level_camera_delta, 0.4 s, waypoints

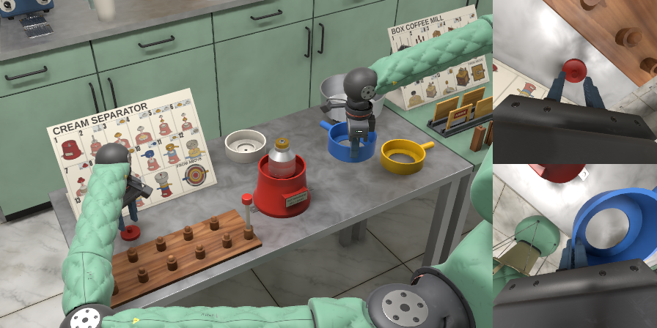R 264 871 1195, 0 100 0, 8 0 100, 3. L -355 995 1075, 0 100 0, -61 0 -79, 35. Base. Camera 1046, -2 60 80, 100 3 0

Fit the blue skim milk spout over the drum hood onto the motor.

R440420500501423500497 L500500500499499500500 B500500500
